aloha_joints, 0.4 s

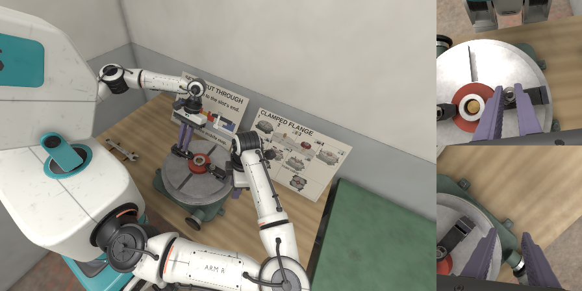R joints 110 67 -94 118 104 -99 101, 381 -301 216, 0 0 -100, -77 -64 0, 41. L joints 103 5 -99 66 -53 99 65, 413 -9 200, -42 -2 -91, -6 100 1, 18. Torso joints 369. Base. Camera 59 -430 862, 53 36 -77, 61 -79 6
[1.794, 0.081, -1.725, 1.151, -0.928, 1.737, 1.142, 0.14, 1.926, 1.172, -1.637, 2.055, 1.813, -1.735, 1.769, 0.32, 0.369, 0.000, 0.000, 0.000]

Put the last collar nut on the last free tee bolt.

[1.775, 0.046, -1.734, 1.093, -0.945, 1.721, 1.132, 0.01, 1.926, 1.173, -1.637, 2.054, 1.814, -1.734, 1.768, 0.32, 0.369, 0.000, 0.000, 0.000]
